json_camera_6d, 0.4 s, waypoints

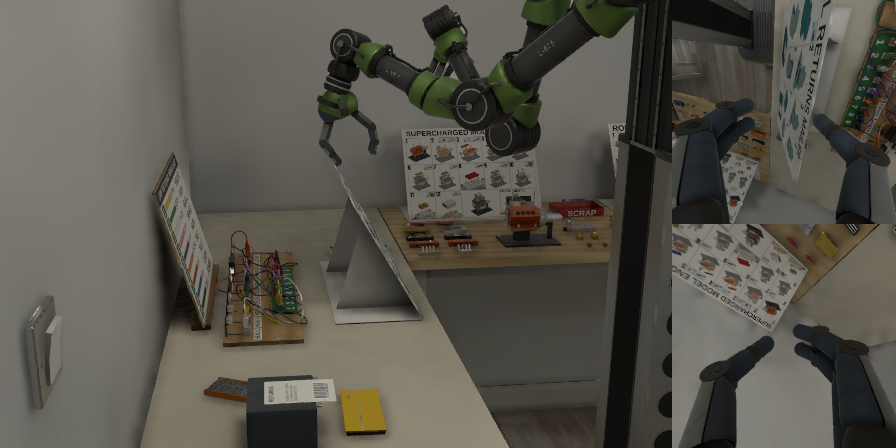R 288 -394 2298, -12 65 75, -69 49 -53, 21, tips 0 -20 146, 12 18 146, -12 19 147. L 42 -161 1884, 33 90 29, -94 34 2, 65, tips 0 42 146, 12 -41 147, -12 -41 147. Base. Camera 709, -1 -96 -28
{"right": {"position": [0.288, -0.394, 2.298], "rotation": [0.715, 0.578, -0.393, -0.690, 0.490, -0.533], "gripper": 0.021, "thumb": [0.000, -0.020, 0.146], "index": [0.012, 0.018, 0.146], "middle": [-0.012, 0.019, 0.147]}, "left": {"position": [0.042, -0.161, 1.884], "rotation": [0.084, 0.277, -0.957, -0.940, 0.340, 0.016], "gripper": 0.065, "thumb": [0.000, 0.042, 0.146], "index": [0.012, -0.041, 0.147], "middle": [-0.012, -0.041, 0.147]}, "base": [0.000, 0.000, 0.000]}

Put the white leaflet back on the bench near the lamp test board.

{"right": {"position": [0.288, -0.394, 2.298], "rotation": [0.715, 0.578, -0.393, -0.690, 0.490, -0.533], "gripper": 0.021, "thumb": [0.000, -0.020, 0.146], "index": [0.012, 0.019, 0.146], "middle": [-0.012, 0.019, 0.146]}, "left": {"position": [0.082, -0.182, 1.858], "rotation": [0.082, 0.273, -0.959, -0.938, 0.346, 0.018], "gripper": 0.065, "thumb": [0.000, 0.042, 0.146], "index": [0.012, -0.041, 0.147], "middle": [-0.012, -0.040, 0.147]}, "base": [0.000, 0.000, 0.000]}
